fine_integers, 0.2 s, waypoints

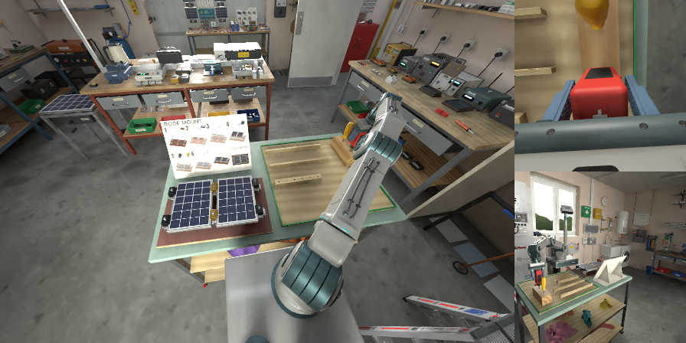R 620 -501 171, 23 1 -97, 1 -100 -1, 60. Base. Camera 0 137 738, 64 -11 -76, -17 -99 0
62048,-50120,17106,-31141,-156,-3614,6022,0,0,0

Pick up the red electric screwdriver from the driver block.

62009,-50143,17142,-31144,-152,-3620,6022,5,0,-3
